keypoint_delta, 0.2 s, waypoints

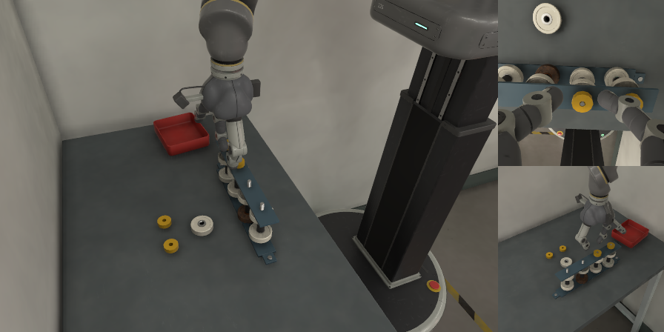R -33 481 637, -1 100 -1, -35 0 94, 39, tips 0 -32 176, 30 124 157, 0 29 178, -30 124 157. Base. Camera 629, 2 63 77, 100 -2 0

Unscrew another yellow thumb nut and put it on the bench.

R516501509485501503519500501t500500500i500500500m500500500r500500500 B500500500
